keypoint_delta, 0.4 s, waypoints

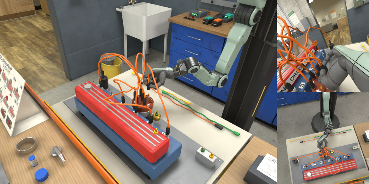R 45 631 910, -62 52 -58, -68 0 73, 2, tips 21 41 128, 25 71 132, 8 54 75, -14 52 67. Base. Camera 1618, 0 59 81, 100 1 0

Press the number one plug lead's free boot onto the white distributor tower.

R501499500496501504502501498t506519490i504480486m500501498r500501498 B500500500
